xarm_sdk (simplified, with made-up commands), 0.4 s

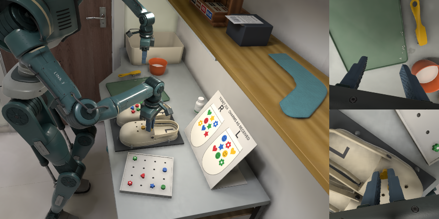R 453 -103 91, -1 1 -100, -44 -90 0, 14. L 389 336 181, 0 1 -100, 0 100 1, 60. Base. Camera 453 -982 868, 5 79 -61, 99 2 10
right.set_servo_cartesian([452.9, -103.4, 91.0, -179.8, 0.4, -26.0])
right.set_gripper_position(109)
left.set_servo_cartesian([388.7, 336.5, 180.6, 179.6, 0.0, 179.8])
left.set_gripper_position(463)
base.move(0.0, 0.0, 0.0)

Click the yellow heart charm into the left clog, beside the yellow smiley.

right.set_servo_cartesian([452.8, -103.6, 88.9, -179.8, 0.4, -26.0])
right.set_gripper_position(225)
left.set_servo_cartesian([388.8, 336.5, 180.5, 179.6, 0.0, 179.8])
